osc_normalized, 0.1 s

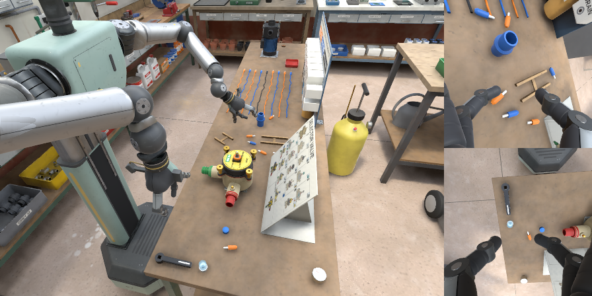R 453 -298 289, 1 0 -100, -1 100 0, 47, tips 0 -33 145, 23 103 129, 0 31 146, -23 100 131. L 578 410 122, 61 27 -75, 78 -36 51, 49, tips 0 34 144, 23 -102 130, 0 -32 146, -23 -98 134. Base. Camera 725 -681 857, -21 73 -65, 97 23 -5

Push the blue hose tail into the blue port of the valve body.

[0.000, 0.000, 0.000, 0.000, 0.000, 0.000, 0.25, 0.000, 0.000, 0.000, 0.000, 0.000, 0.000, 0.000, 0.000, 0.000, 0.000, 0.000, 0.000, 0.047, 0.100, 0.007, 0.189, 0.070, -0.090, 0.21, 0.000, 0.000, 0.000, 0.000, 0.000, 0.000, 0.000, 0.000, 0.000, 0.000, 0.000, 0.000, 0.000, 0.000, 0.000]
